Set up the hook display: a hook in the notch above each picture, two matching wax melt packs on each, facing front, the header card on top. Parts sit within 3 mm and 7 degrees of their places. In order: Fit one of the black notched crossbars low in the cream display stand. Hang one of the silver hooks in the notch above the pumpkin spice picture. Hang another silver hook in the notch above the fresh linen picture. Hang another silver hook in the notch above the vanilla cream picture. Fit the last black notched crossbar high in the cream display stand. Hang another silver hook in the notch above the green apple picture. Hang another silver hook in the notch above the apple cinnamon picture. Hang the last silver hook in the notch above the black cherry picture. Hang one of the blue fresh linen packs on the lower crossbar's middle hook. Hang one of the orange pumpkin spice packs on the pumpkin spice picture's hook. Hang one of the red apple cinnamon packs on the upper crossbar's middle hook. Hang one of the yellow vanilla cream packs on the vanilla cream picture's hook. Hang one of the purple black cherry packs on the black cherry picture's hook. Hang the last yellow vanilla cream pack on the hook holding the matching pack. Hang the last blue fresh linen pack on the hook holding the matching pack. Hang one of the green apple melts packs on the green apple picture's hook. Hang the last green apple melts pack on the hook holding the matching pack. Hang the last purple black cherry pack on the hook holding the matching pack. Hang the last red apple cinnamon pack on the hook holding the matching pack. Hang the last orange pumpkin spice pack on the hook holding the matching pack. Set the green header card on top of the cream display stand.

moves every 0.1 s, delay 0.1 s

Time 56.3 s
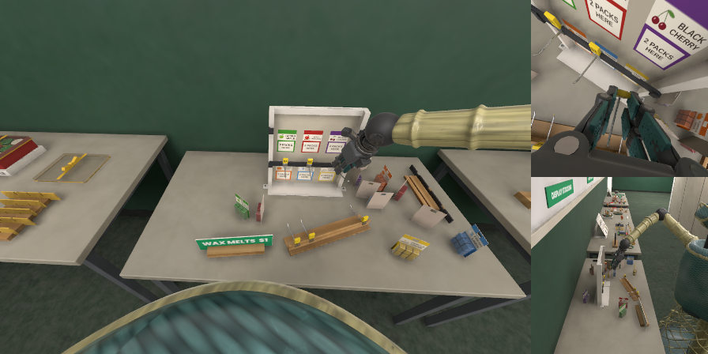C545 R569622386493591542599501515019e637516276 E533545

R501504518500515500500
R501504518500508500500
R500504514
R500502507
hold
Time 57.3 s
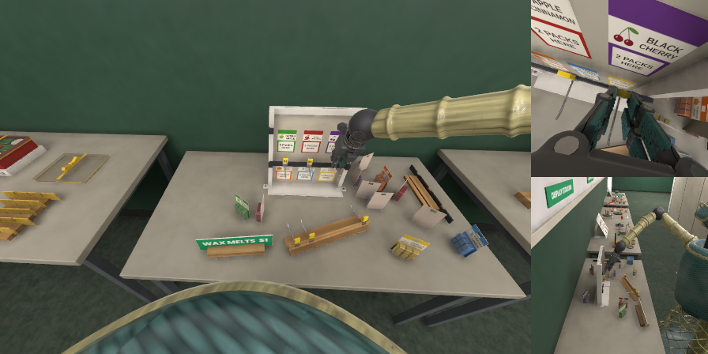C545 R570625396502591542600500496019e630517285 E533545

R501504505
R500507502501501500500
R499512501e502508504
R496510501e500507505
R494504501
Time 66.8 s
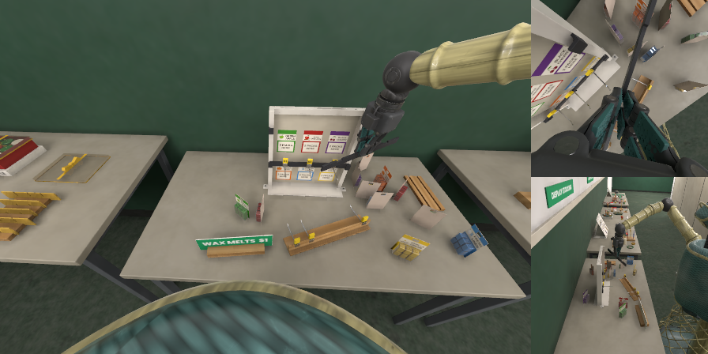C545 R574594378499600509538508408006e621492271 E533545

R453481510502517501500e461479512
R456481515502518500500e459482514
R459482518502518500500e459486515
R465484520501516500500e461490515
R473487521501513500500e467494515
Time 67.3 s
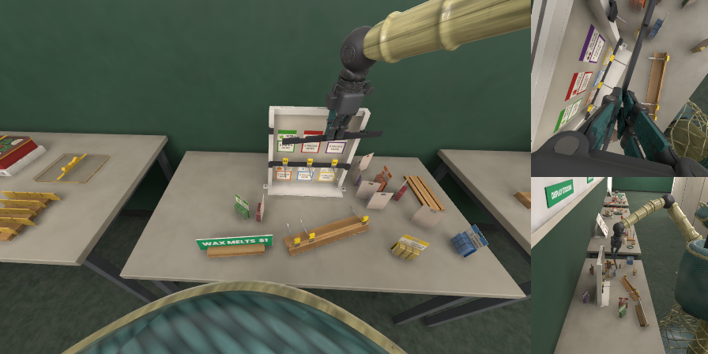C545 R550584386502599511505511401006e598483279 E533545

R483492523502509500500e476501516
R491498525501506500500
R497503521
R499503515
R500501507
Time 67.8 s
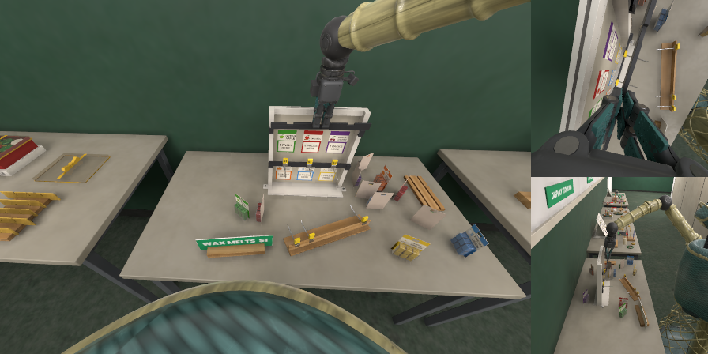C545 R545583398503599511495511401006e589486287 E533545

R500500501501500500500
hold
hold
R501500506
R501500512500500499500
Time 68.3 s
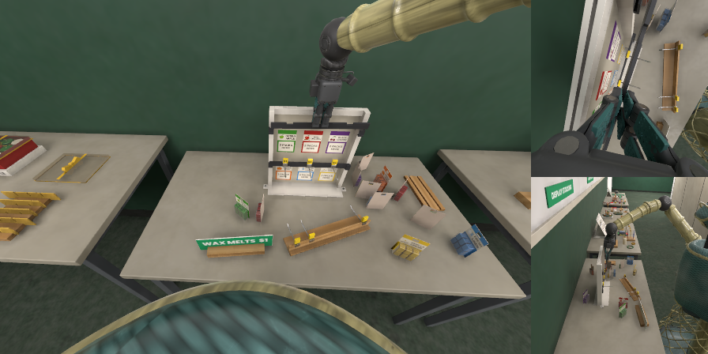C545 R545584399503599512495512401006e589486287 E533545

R501501514
R501502511
R500505506e500506506
R500507502e501504504
R497505502e499502503
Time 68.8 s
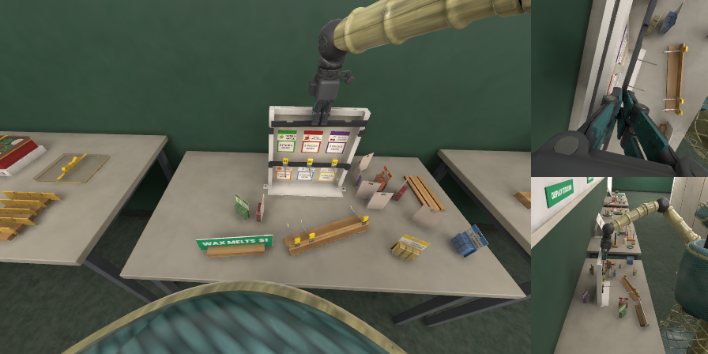C545 R546586404504599511495512401006e587490292 E533545

R495503502
R496503502501500501500
R499505502501500503500
R501508502
R501511501501500502500
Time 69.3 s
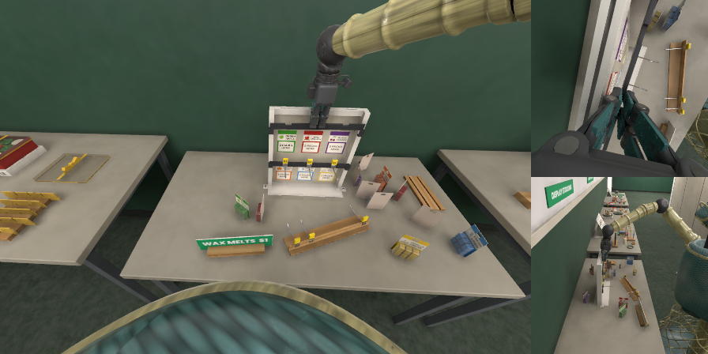C545 R545589404502599511495511401006e588492293 E533545

R500512501
R500512501
R500510501
R501506500
hold
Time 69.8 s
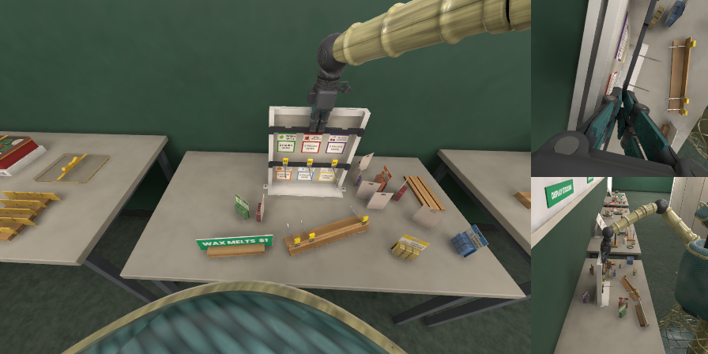C545 R545592404501599512495512401006e589493294 E533545

hold
R501501500
R501500500500500500510
R501499500500500500506
Re503500499
hold
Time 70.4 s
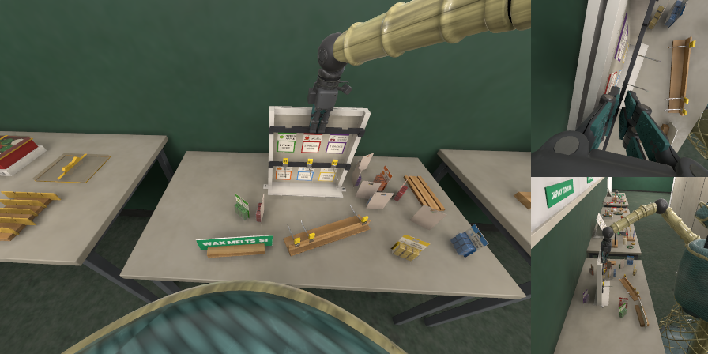C545 R545592404501599512495512401012e589492293 E533545

R499499500
R499492499
R499484496
R499484487e503489487
R498491478500499500500e507488483
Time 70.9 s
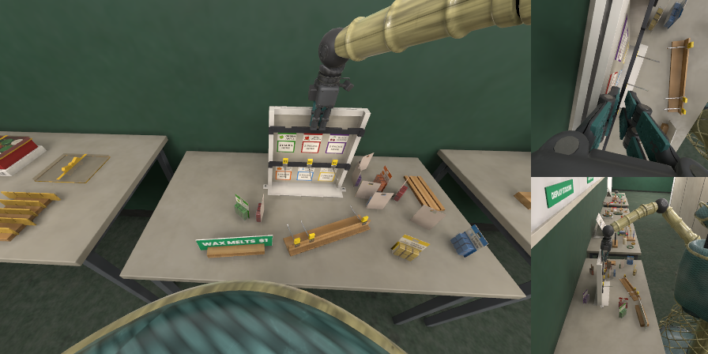C545 R545587403501599512495512401012e590490290 E533545

R499496474500493499500e511489483
R499499474500486498524e515493485
R499501479499479498500e519500490
R499502485499472498500e521506495
R500503487500469497500e522509496
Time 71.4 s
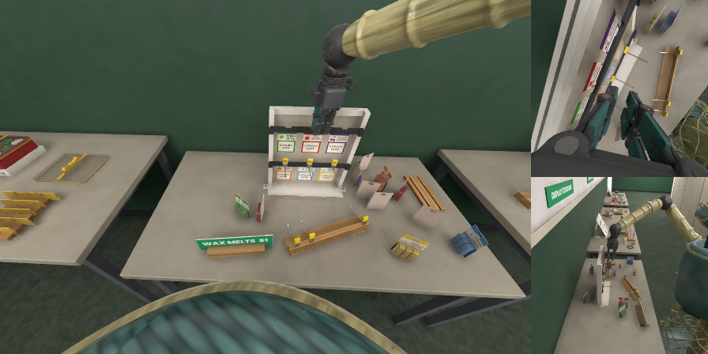C545 R544586391501599512516512402026e596486284 E533545

R499504486500468497500e522511496
R499505486500468497500e522511497
R498505487501468497500e522511497
R498507487501468497500e522513497
R498508486501468498500e522514496
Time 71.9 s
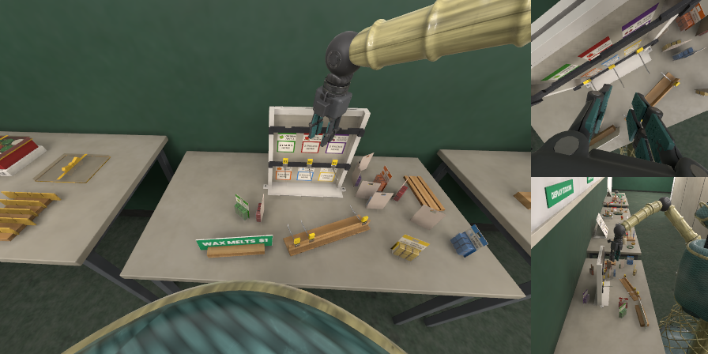C545 R544588383499599514574510434036e611493281 E533545

R497509486502468498500e522515497
R498510486502467498500e522516497
R497512487502468499500e522518498
R496513487503468499500e523520498
R496515486503468499500e523522499
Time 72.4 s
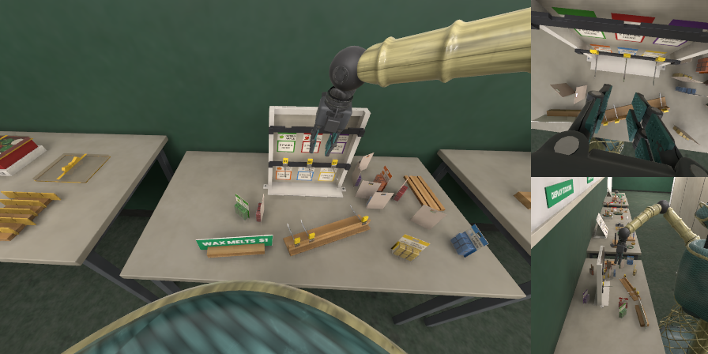C545 R543593376494599515598509484036e621500279 E533545

R496516486503468500500e522524500
R496518487503468500500e521526501
R495520486503468500500e520528502
R496520487502468501500e520529502
R496519488502468502500e518530503
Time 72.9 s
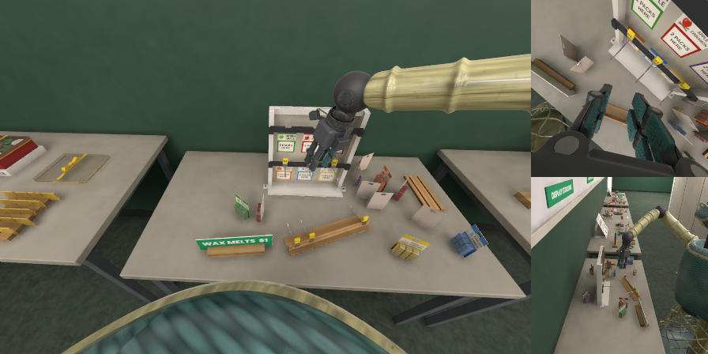C545 R540604367484598515586507550036e635517280 E533545

R496519489503468502500e517532503
R496518490503468502500e515533504
R497517491502467502500e513533505
R497517491502468502500e511532505
R497517491501468503500e509532506
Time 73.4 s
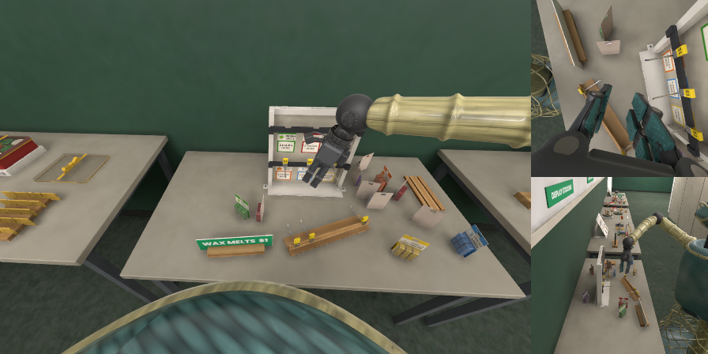C545 R538613362475596507545505589036e642531281 E533545

R497516491501468503500e507532507
R498516492501468503500e504530508
R498517492501467503500e501528509
R498516492500467503500e499527510
R498516492499468503500e496525512
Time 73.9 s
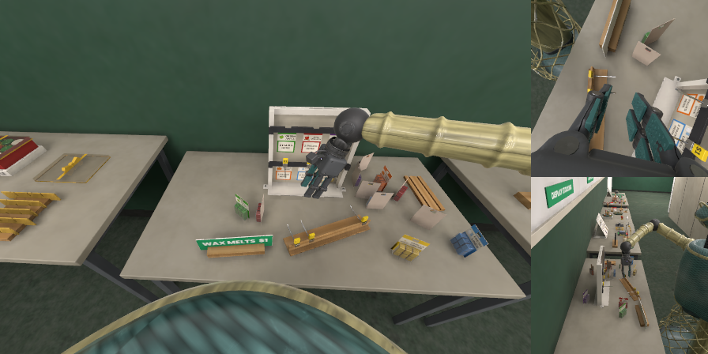C545 R537622357470595492485504599036e645548285 E533545

R498515493499468503500e495523512
R498515493499468503500e493522513
R499516493499467503500e491521514
R499516493498467503500e488516515
R499515493498468502500e487514515
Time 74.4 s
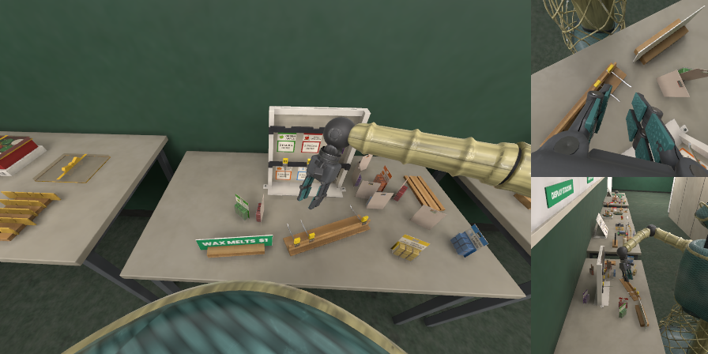C545 R537632353477593471425502566036e640563294 E533545

R499515493498468502500e484513517
R500514494498468502500e484510516
R499515494497468501500e482510517
R500515494497468500500e481509517
R500515494497468500500e484507514
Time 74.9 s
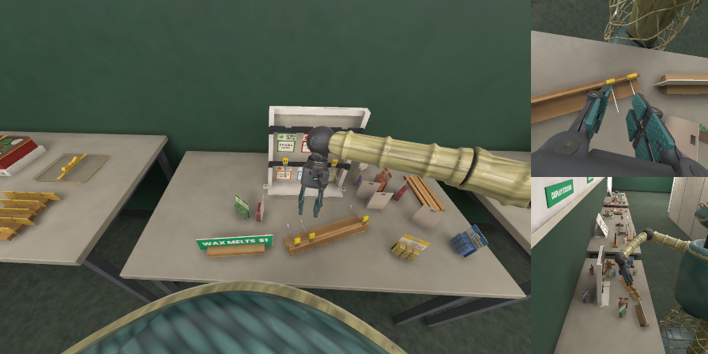C545 R536640349496590457401501510036e631569302 E533545

R501517493497472501500e487507511
R501518492498477500500e489507509
R501516493499486500500
R501512494500495500500
R502506496500499500500
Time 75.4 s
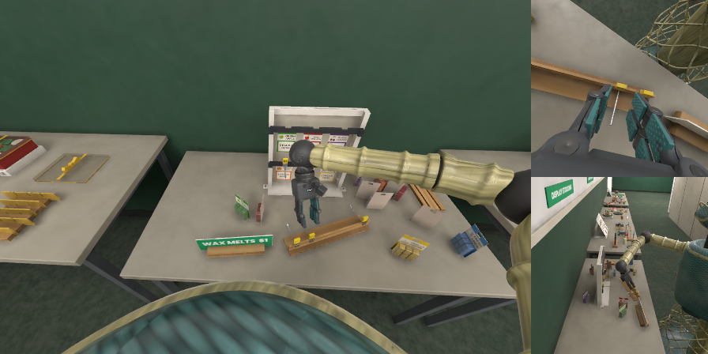C545 R537649346514589456405500470036e627572306 E533545

hold
hold
hold
hold
R500506498
R501512495
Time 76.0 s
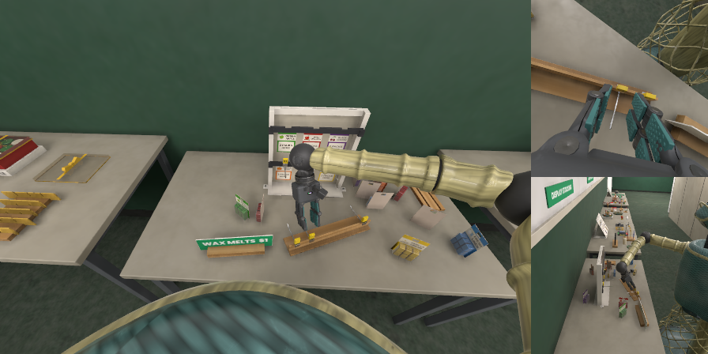C545 R537650345514589456405500469036e627573306 E533545

R502516493e503511498
R502517492e504511497
R502514494e502507498
R501508496500499499476e502505500
R500504498
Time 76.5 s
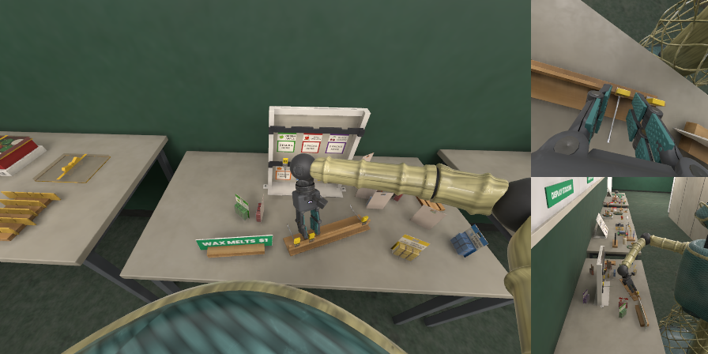C545 R538659341514589456405500469036e629578305 E533545

R500502499500500500500
hold
R500498500
R499489500
R499478500500501500500
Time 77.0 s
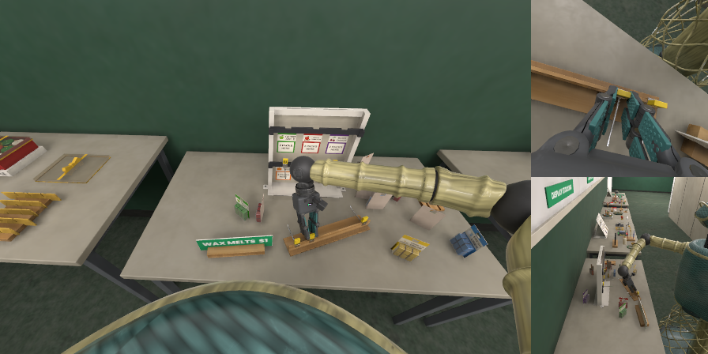C545 R538660341515589456405500469019e629578305 E533545

R498469501500508500500e506485495
R496465503500516500500e508486493
R494466505500525500500e510487491
R492467508500531500500e511488490
R491470508500534500500e514489487
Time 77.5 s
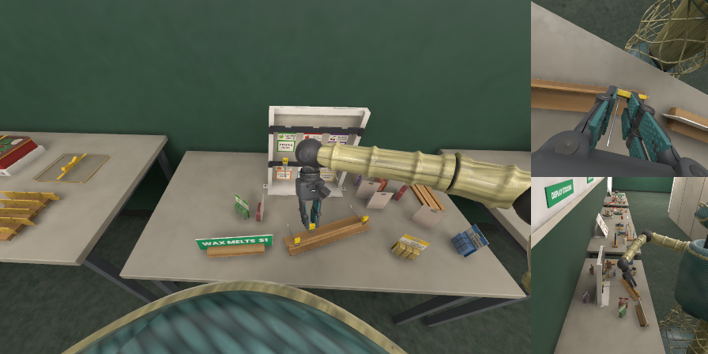C545 R536641343501589454400501498019e633568301 E533545

R492471508500534500500e514487486
R493470508501533501500e515484484
R492470509501533500500e516484483
R492471509500534500500e513482484
R492471510500534500500e512481484
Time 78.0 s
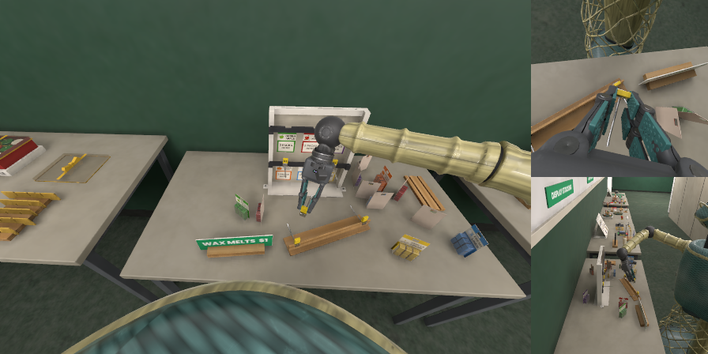C545 R532626347476589462415500553019e639562294 E533545

R493471510501533500500e512480483
R493471510501533500500
R492472511500534500500
R492472511500534500500e504468484
R493472512500534500500e501467485
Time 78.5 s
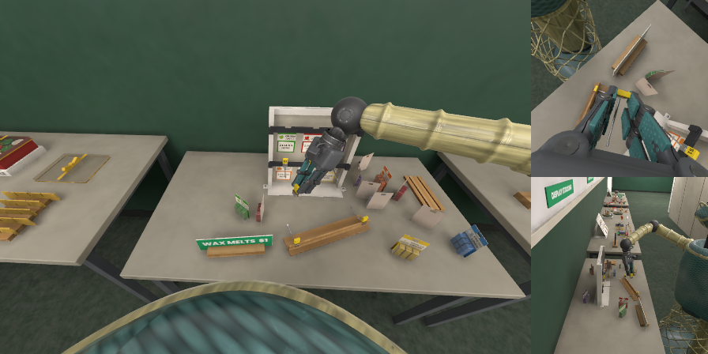C545 R528610353459590484465500594019e644548286 E533545

R493473512500533500500e498464486
R493474514501533499500e492459488
R493474515500534499500e487454488
R493475515500534500500e481451490
R493477517500533499500e476449491
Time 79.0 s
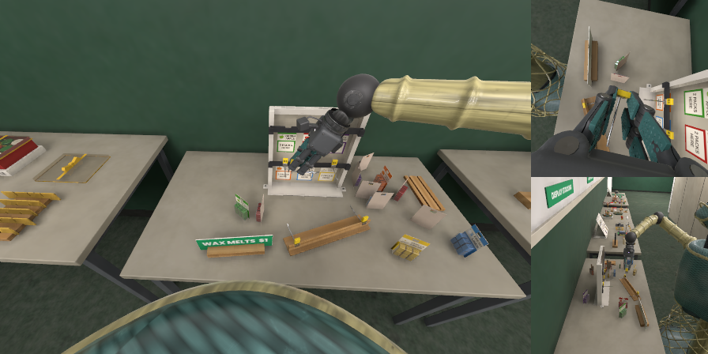C545 R524594361459590515535501594019e639520277 E533545

R493479521500534499500e467448495
R492481525500534499500e460449497
R493484527500534499500e455452499
R495487528500534500500e450455501
R497490529500534500500e447459503
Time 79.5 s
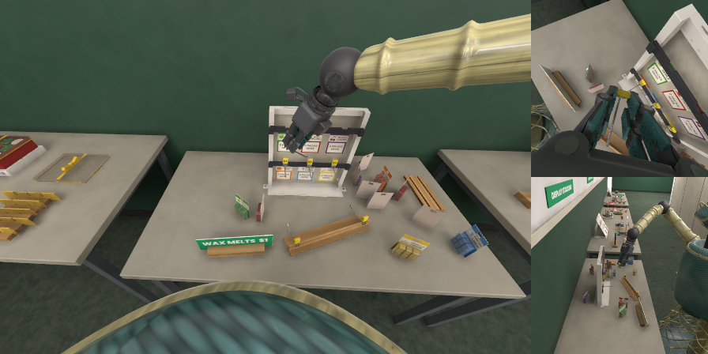C545 R520584373475591534581500559019e622499276 E533545

R497493530500533499500e445466507
R498496529501530499500e448475509
R499499526501525499500
R501502524500518500500
R502504522500511500500
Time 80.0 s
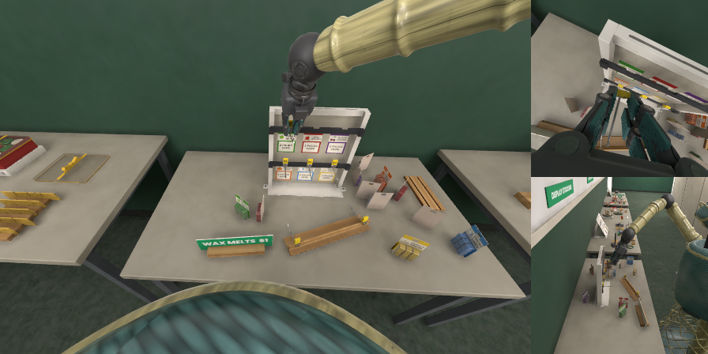C545 R519581390499591542600500502019e592483282 E533545

R502504519
R501503514
R500502507500500500500
hold
hold
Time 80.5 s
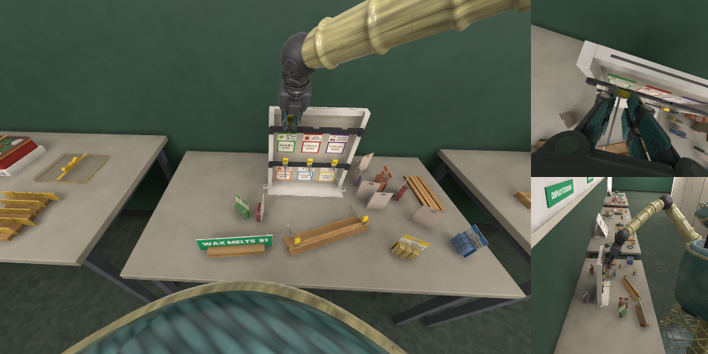C545 R520583397502591542600500495019e588485286 E533545

hold
R501502505e502505504
R501505510e501508508
R501505509e499506506
R500504505501500500500e499503503
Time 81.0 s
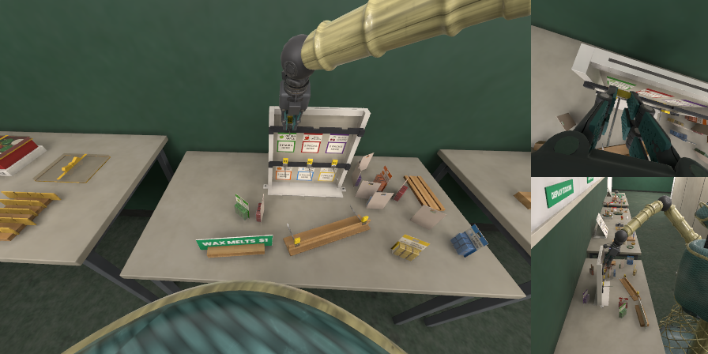C545 R520585400502591542600500495019e588487288 E533545

R500507501
R499512501
R496510501
R495504501
R498503500
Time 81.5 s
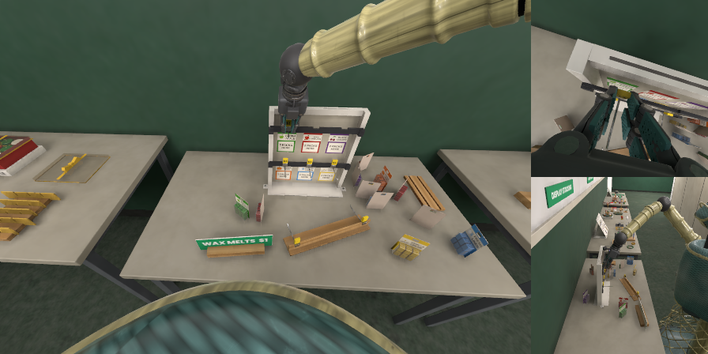C545 R519588401502590543600500495019e586487290 E533545

R501502500
R502503500
R502503500
R501503500
hold
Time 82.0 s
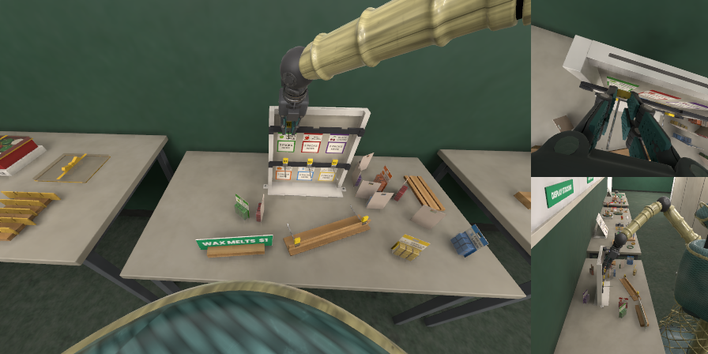C545 R520589401501590543600501496019e587488290 E533545

R501502500
hold
R501502500499500500511
hold
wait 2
R499497499
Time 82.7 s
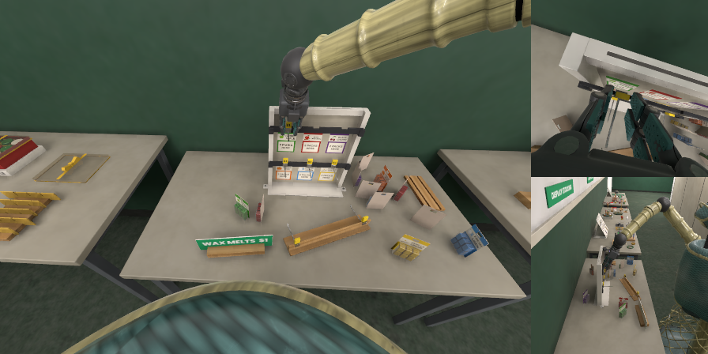C545 R520590400501591542600501496030e587488290 E533545

R499490495
R499482489e504491489
R499481479e507487483
R499485470500498500500e509485479
R500492468500491500500e520492480
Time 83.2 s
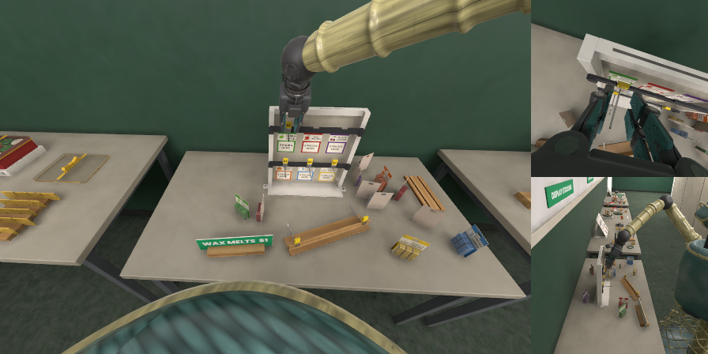C545 R520583392501591543600501497030e590482282 E533545

R502497468499483500506e534503484
R505501469498475500500e548516488
R509504471498469500500e558528490
R513507474498467500500e560537493
R516509478498467500500e559544495
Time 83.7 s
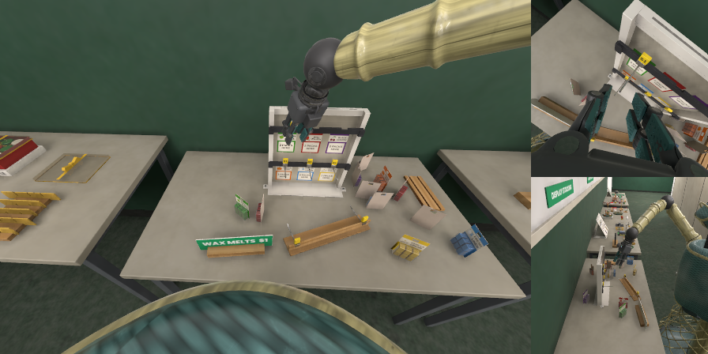C545 R522583377485591538593500537036e609488276 E533545

R519511482499467500500e554548497
R521513484499467499500e548551498
R525515487498467499500
R527516489498467499500
R528517492499467499500
